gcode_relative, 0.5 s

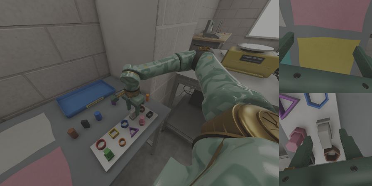R 438 -264 69, -1 1 -100, 100 6 -1, 50. L 451 296 180, -1 0 -100, -99 12 1, 110. Base. Camera 183 -60 458, 55 -54 -63, -70 -71 0

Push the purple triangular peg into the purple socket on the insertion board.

T1 G91 G1 X22.4 Y1.3 Z41.6 A0.1 B-0.1 C-8.2 S50.1
